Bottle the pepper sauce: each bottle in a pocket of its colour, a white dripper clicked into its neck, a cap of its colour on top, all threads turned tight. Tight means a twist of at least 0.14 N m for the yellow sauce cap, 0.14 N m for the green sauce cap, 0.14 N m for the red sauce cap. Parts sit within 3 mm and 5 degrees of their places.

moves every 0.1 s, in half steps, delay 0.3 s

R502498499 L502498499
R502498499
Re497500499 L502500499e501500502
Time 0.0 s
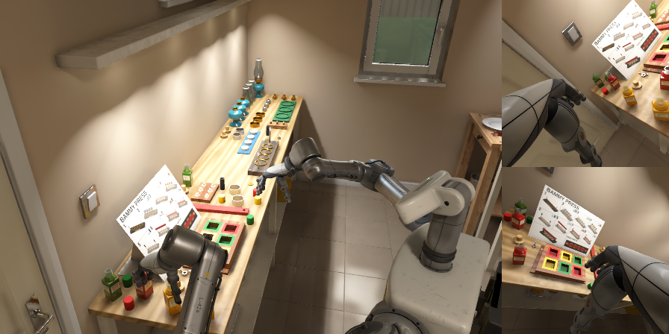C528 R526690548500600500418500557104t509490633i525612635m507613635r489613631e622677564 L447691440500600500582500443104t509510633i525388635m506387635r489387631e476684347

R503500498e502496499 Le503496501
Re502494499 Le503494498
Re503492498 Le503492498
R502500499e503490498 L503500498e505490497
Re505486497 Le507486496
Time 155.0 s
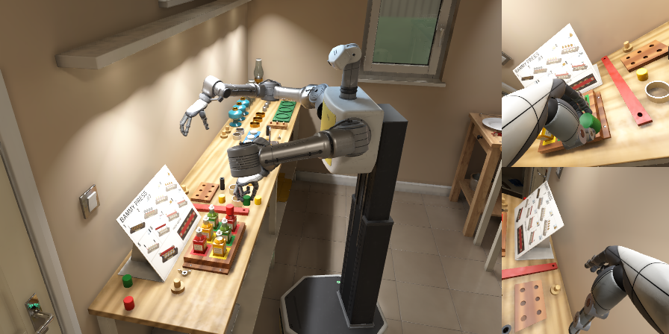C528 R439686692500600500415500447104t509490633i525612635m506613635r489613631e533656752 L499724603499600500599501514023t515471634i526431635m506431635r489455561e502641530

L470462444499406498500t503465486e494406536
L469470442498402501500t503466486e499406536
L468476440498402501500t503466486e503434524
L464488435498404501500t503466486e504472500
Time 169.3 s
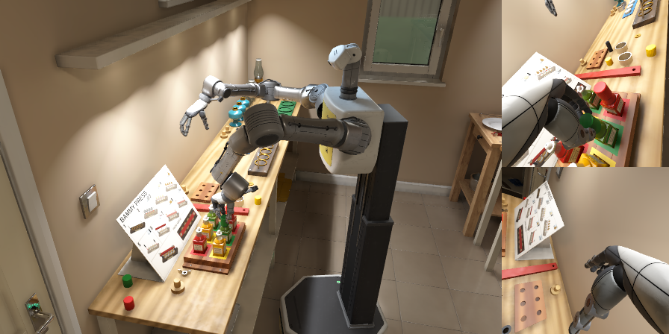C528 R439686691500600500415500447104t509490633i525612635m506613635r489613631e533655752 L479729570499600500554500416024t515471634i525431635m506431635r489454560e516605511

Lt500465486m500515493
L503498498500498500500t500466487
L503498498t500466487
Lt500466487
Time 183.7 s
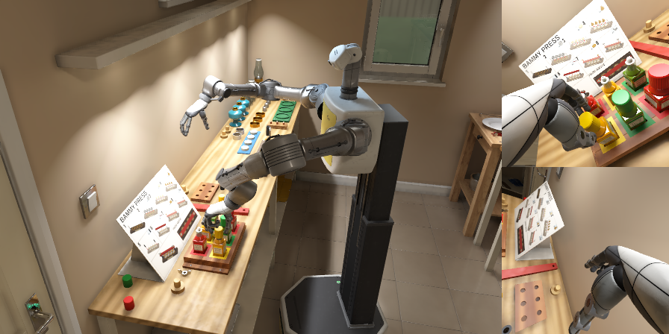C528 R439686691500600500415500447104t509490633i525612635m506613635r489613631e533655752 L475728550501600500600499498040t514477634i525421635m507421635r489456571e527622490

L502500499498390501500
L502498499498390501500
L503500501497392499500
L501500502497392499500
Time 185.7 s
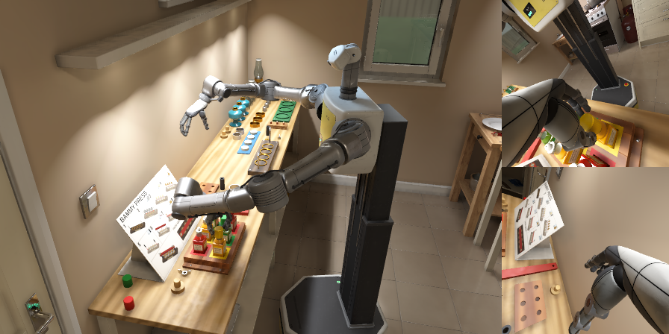C528 R439686692500600500415500447104t509490633i525612635m506613635r489613631e533655752 L475728551501600499425500434040t514477634i525421635m507421635r489456571e522653496

L502498499502436503500
L502498499502474503500
L501500502501496502500
L501500502
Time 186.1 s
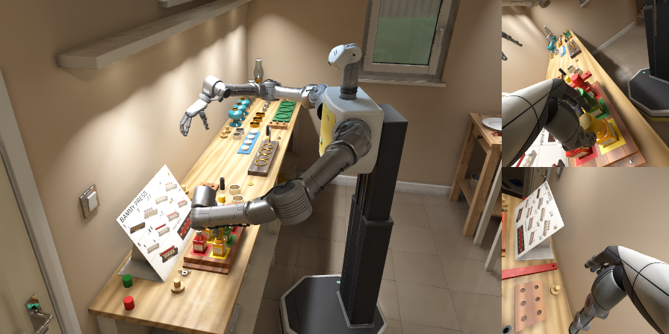C528 R439686691500600500415500447104t509490633i525612635m506613635r489613631e533655752 L475728551501600499493499400040t514477634i525421635m507421635r489456571e536652481

hold
Lt500498500i500502500m500502500
Lt501495500i500505500m500505500
hold
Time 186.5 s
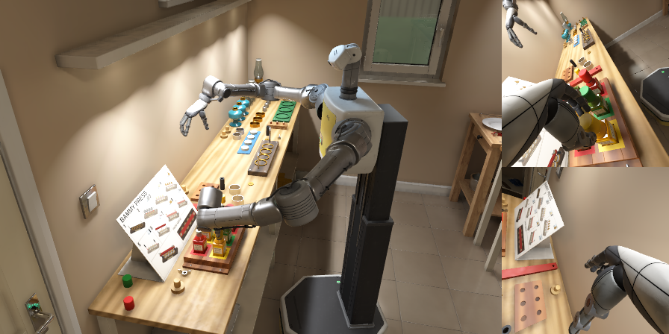C528 R439686691500600500415500447104t509490633i525612635m506613635r489613631e533655752 L475728551500600500504500400040t514477634i525421635m507421635r489456571e539651480

Lt501496500i500505500m500505500
Lt501496500i500505500m500505500
Lt500501500i500505500m500505500
Li500505500m500501500
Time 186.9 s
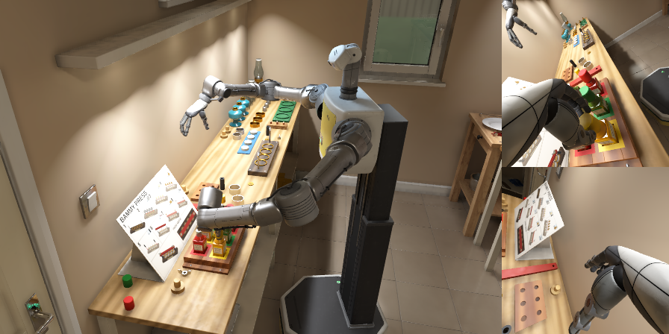C528 R439686691500600500415500447104t509490633i525612635m506613635r489613631e533655752 L475728550500600500504500400031t515473634i525426635m507426635r489456571e539651480

Lt501493498i500503499m500503498
Lt502477494i499508497m500509496r500500498
Lt504465488i498514495m500515494r500500497
L502498499500504500500t503468489r500500497
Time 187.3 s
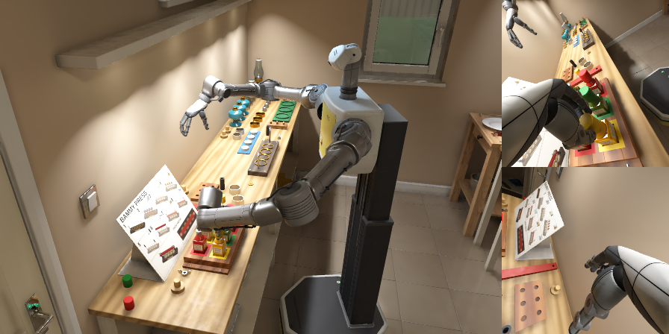C528 R439686692500600500415500447104t509490633i525612635m506613635r489613631e533655752 L475728551500600500504500400029t514475634i525430636m507429636r489456571e539651480

L503498501500528500500t503469489m499515494r500500497
L503498501500556500500t503469489i498515495m499516494r500500497
L502498499500582500500t503467488i497516495m499517493r500500497
L503500501500598500500t504465486i497517494m499518492r500499497
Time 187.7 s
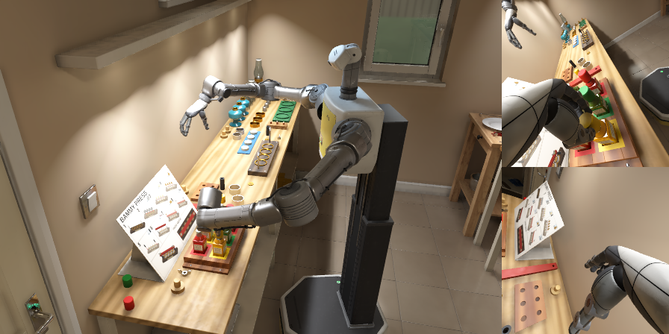C528 R439686691500600500415500447104t509490633i525612635m506613635r489613631e533655752 L475728551500600500496500400024t515470634i526430635m507429635r489456568e538652481

L503500501498606501500t504466486r500499497
L503498501497610499500t504466486r500499497
L503498501497610499500t504466486r500499497
L503500501497608499500t503466487m501517493
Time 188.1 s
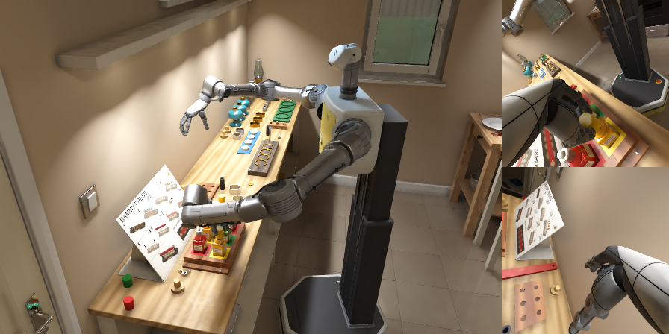C528 R439686691500600500415500447104t509490633i525612635m506613635r489613631e533655752 L475728550499600501443500418024t515470634i525430635m506430635r489456564e529654488

L502498499497608499500t503466487r500499499
L503498498497610499500t503466487r500499499
L503500498497610499500t503466486
L503500498498610501500t503466486
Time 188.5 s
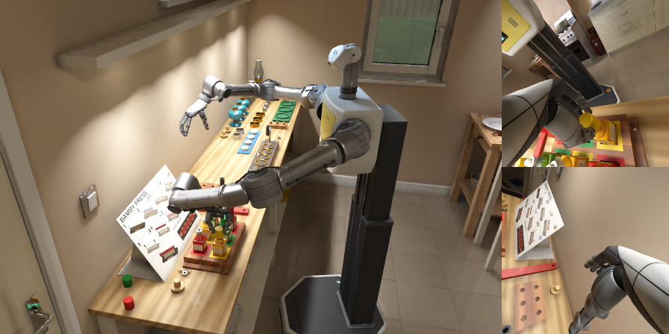C528 R439686692500600500415500447104t509490633i525612635m506613635r489613631e533655752 L475728550500600501400500493024t515470634i526430635m507429635r489454561e514651506

L501500497498608501500t503466486
L501500497498608501500t503466486
L501500497498608501500t503466486
L502500496498608501500t503466486e498454501
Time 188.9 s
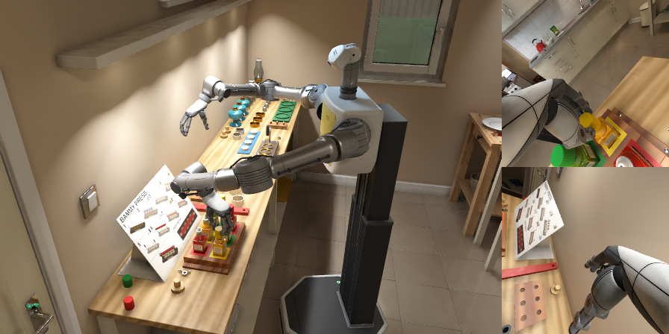C528 R439686692500600500415500447104t509490633i525612635m506613635r489613631e533655752 L475729550500600501419499559024t515470634i526430635m507429635r489454560e510647512

L502498496498608501500t503466486
L502500499498608501500t503466486
L502500499500606500500t503466486
L502500499500606500500t503466486
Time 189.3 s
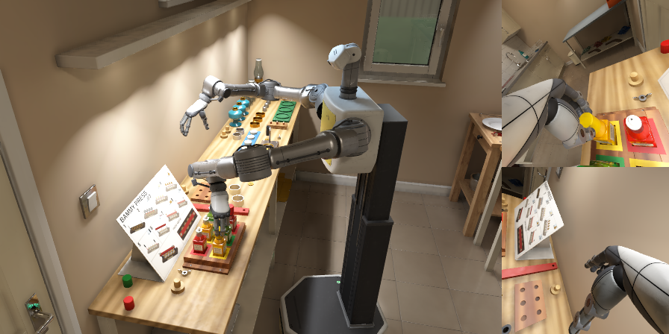C528 R439686692500600500415500447104t509490633i525612635m506613635r489613631e533655752 L474729550500600500495500600024t515470634i526430635m507429635r489454560e509635512

L501500497500606500500t503466486
L502500499501608502500t503466486
L502500499501608502500t503466486e550462443
L503500498500606500500t503466486
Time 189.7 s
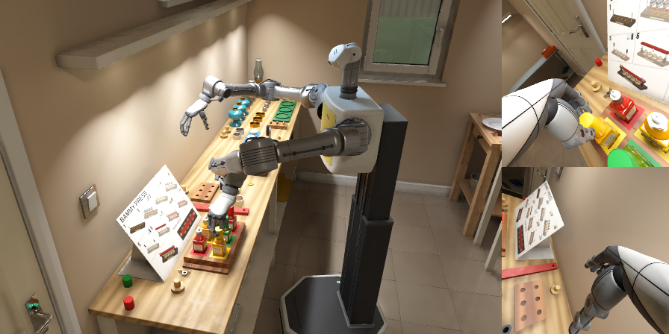C528 R439686692500600500415500447104t509490633i525612635m506613635r489613631e533655752 L474729550500600500560500580024t515470634i526430635m507429635r489454560e513628507

L502500499502606499500t503466486
L502500499503604501500t503466486e539458471
L502500496503596501500t503466486e518456496
L502500499502584499500t503466486
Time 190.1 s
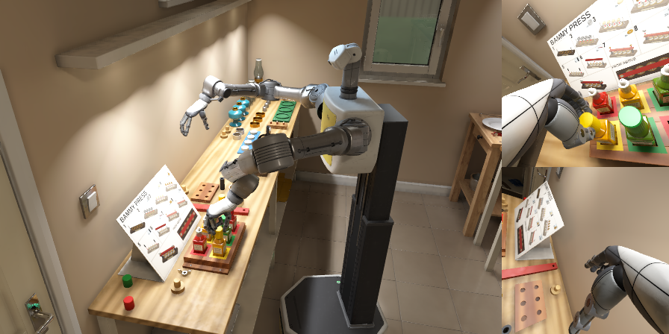C528 R439686692500600500415500447104t509490633i525612635m506613635r489613631e533655752 L474729551501600499600500503024t515470634i526430635m507429635r489454560e525618493

L498500501502574499500t503466486m499518492
L498498501502570499500t503466486
L500498500502568499500t503465486
L500498500502562499500t503465486
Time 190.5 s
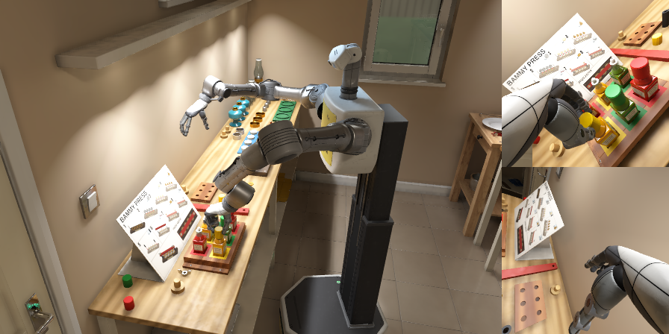C528 R439686691500600500415500447104t509490633i525612635m506613635r489613631e533655752 L475729551500600499585500448024t515470634i525430635m507429635r489454560e527611494

L502498499501540497500t503465487i498518494m499517493
Lt503465486m499515493
L502498499500504500500t503466486i498519493m500514494
Lt503466486i498520493
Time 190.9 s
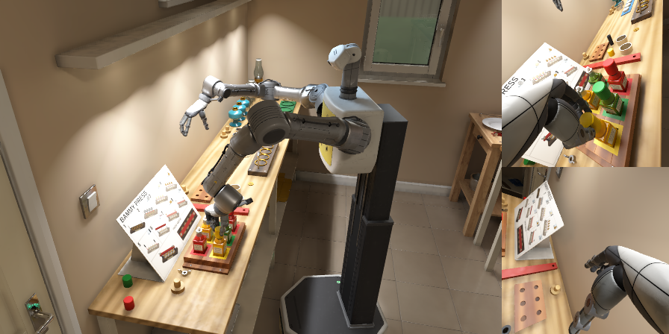C528 R439686692500600500415500447104t509490633i525612635m506613635r489613631e533655752 L475729551500600500552500414024t515470634i525429635m506432635r489454560e518601509

Lt503466486
Lt503466487
Lt503466487
L503498501500506500500t503466486
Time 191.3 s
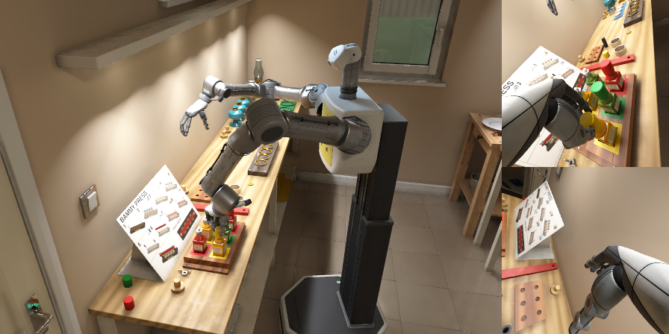C528 R439686692500600500415500447104t509490633i525612635m506613635r489613631e533655752 L475729550500600500551500414023t515470634i526429635m506432635r489454560e518601510

L503500501500528500500t503466486
L503500501500550500500t503466486
L503498501500540500500t502466487
Lt502466487
Lt502467487m500511495
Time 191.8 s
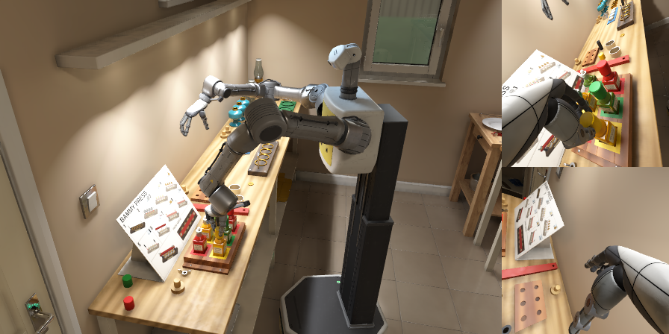C528 R439686691500600500415500447104t509490633i525612635m506613635r489613631e533655752 L474729550500600500540500408023t515470634i526429635m506432635r489454560e517602511

L506500499500502500500t502467486
Lt502467486i496521492
Lt502467487
Lt501475492i498516495m500508497
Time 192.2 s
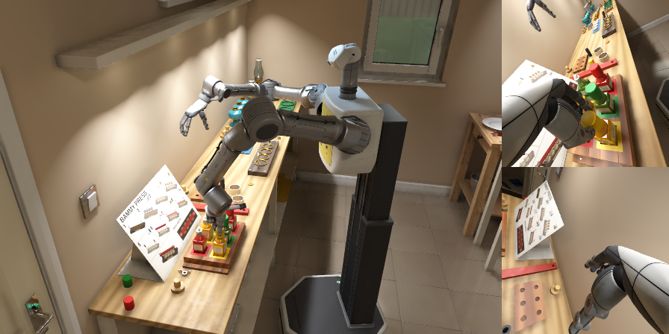C528 R439686692500600500415500447104t509490633i525612635m506613635r489613631e533655752 L474729551500600500529500404022t515469633i526429635m507434634r489454560e515602514

L503498501t500491498i500506499m500503499
Lt500501500i501500500m500499500
Li500499500
Lm500499500
Lt500500499i500499500m500498500
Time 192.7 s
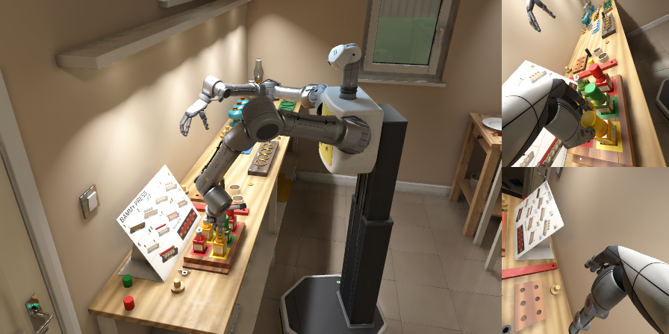C528 R439686692500600500415500447104t509490633i525612635m506613635r489613631e533655752 L475729551500600500529500404023t515470634i526428636m506434634r489454560e515602514

L503498498t500502500i500497500m500496500
L503488498t499506500i500494500m500490501r500501503
L503472498t498509501i499491500m500487501r500501506
L517454497t498510501i499490500m500487501r500501506e520466495
L534446493498494501500t499507500r500501506e539456476
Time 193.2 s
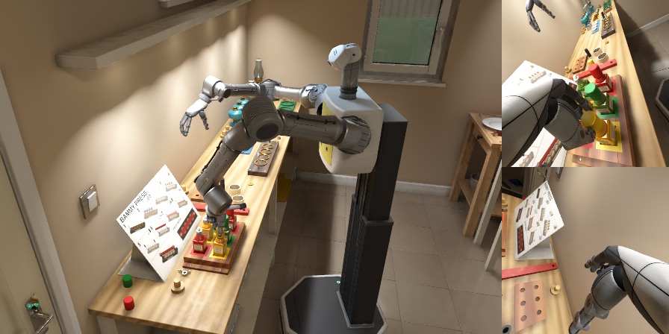C528 R439686692500600500415500447104t509490633i525612635m506613635r489613631e533655752 L475728551500600500528500404032t515474633i526423636m506428635r489454560e516601514

L566454485498478504500i500498500r500501505e562456445
L590466475496460509500r500502504e584466419
L591484465494440513500r500501503
L577502457491424515500e607546377
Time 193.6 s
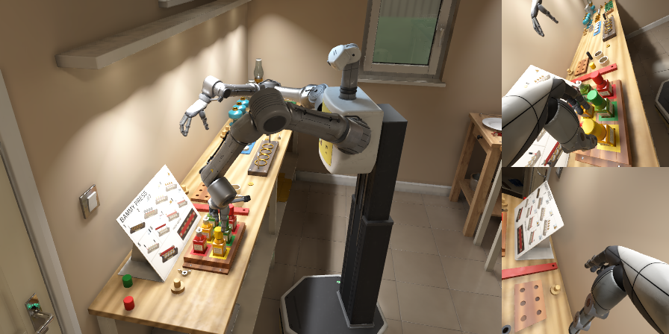C528 R439686692500600500415500447104t509490633i525612635m506613635r489613631e533655752 L482719549499600499535500406052t513483634i525414636m506415635r489456568e525592508

L553516446487418513500e611598368
L531524429483418511500e594618390
L506534411484424508500e554598436
L485544408485436507500
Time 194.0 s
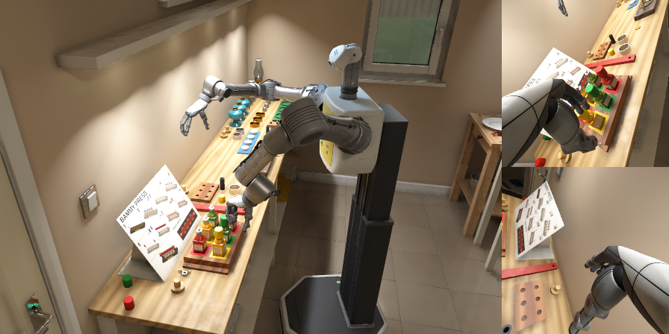C528 R439686692500600500415500447104t509490633i525612635m506613635r489613631e533655752 L496717542491599492571501430052t513483634i526415636m506415635r489457571e542594489

L477556420489458505500
L476562439492478503500
L484554463497492502500
L493538481
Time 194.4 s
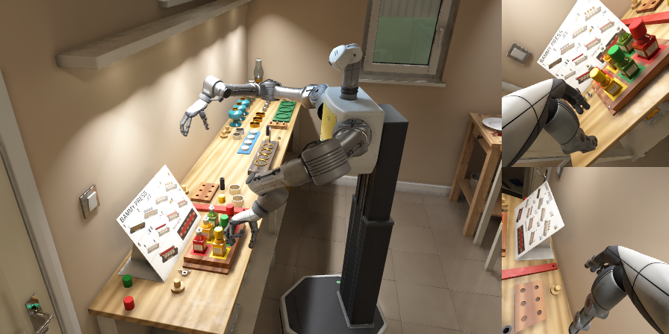C528 R439686691500600500415500447104t509490633i525612635m506613635r489613631e533656752 L496727522495597477597499476052t513483634i526415636m506415635r489457571e554616473

L499518494
hold
L501500502
hold
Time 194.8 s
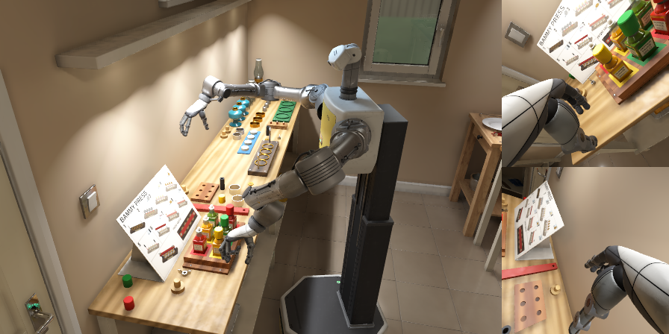C528 R439686691500600500415500447104t509490633i525612635m506613635r489613631e533656752 L494735516495597475598500480052t513483634i526415636m506415635r489457571e552621473

hold
hold
hold
hold
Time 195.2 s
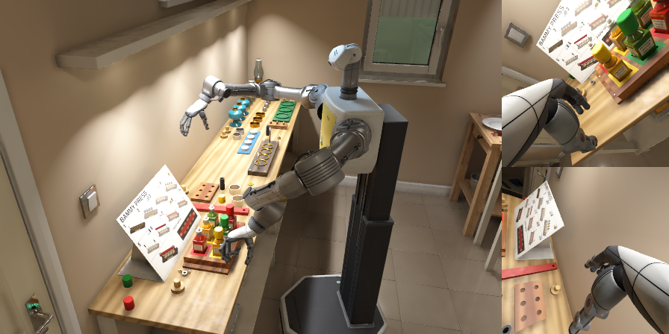C528 R439686691500600500415500447104t509490633i525612635m506613635r489613631e533656752 L493736516495597475598500480052t513483634i526415636m506415635r489457571e551621473

hold
B501503497
B506513486
B512528472
B518540459
L498506489 B522549450
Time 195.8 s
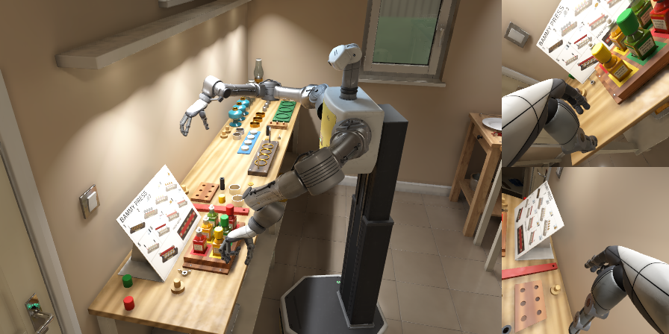C528 R439686692500600500415500447104t509490633i525612635m506613635r489613631e533656752 L493736516495597475598500479052t513483634i526415636m506415635r489457571e551621473

B524552446
B524552447
B522546452
B517536462
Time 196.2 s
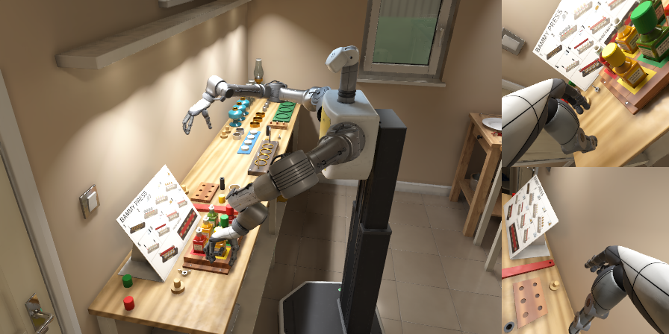C528 R442686695500600500410500457104t509490633i525612635m506613635r489613631e541656744 L477736515492597476595500469052t513483634i526415636m506415635r489457571e529622465

B510523475
B504510489
hold
hold
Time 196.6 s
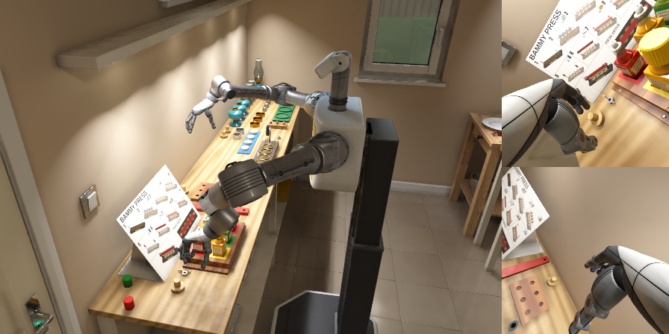C528 R445686698500600500404500471104t509490633i525612635m506613635r489613631e553655732 L453736515489597478589500455052t513483634i526415636m506415635r489457571e497621458

hold
hold
hold
hold
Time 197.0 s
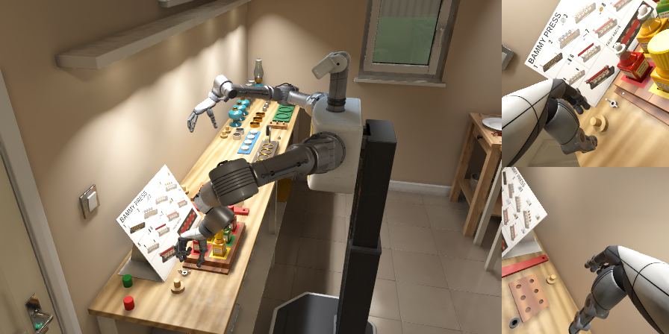C528 R447686700500600500404500472104t509490633i525612635m506613635r489613631e553655732 L453735516488597477589500454052t513483634i526415636m506415635r489457571e496621458

hold
hold
hold
L500496500
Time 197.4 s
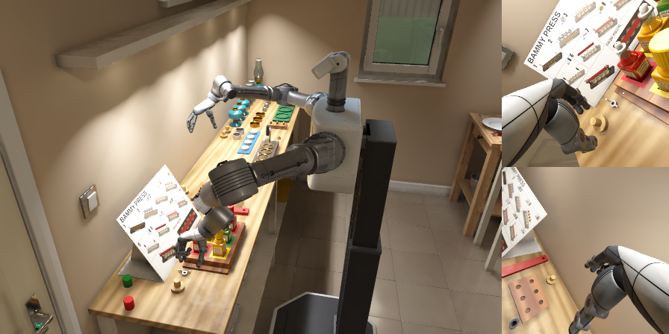C528 R446686699500600500404500472104t509490633i525612635m506613635r489613631e553656732 L452736516489597477589500454052t513483634i526415636m506415635r489457571e496621458

L495490496
L488480491500498500500
L465474482503490498500
L440476471508478497500
